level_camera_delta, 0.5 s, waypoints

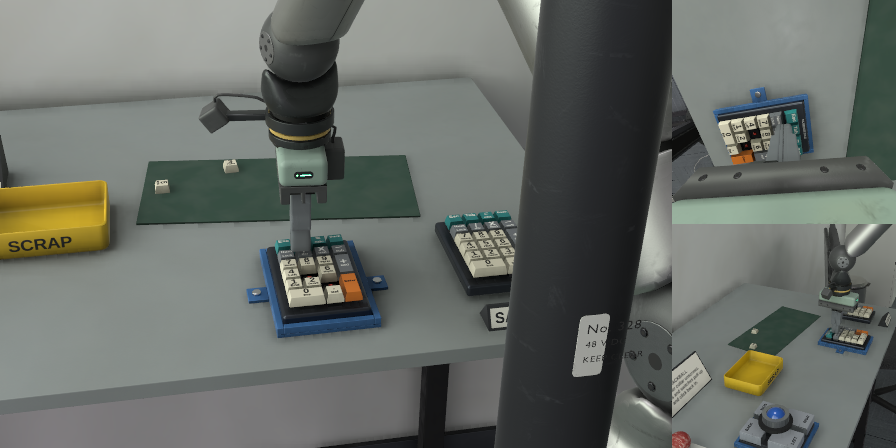R -38 598 971, -1 100 0, -10 0 100, 0. Camera 647, 0 51 86, 100 0 0

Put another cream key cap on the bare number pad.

R461487597510569507526
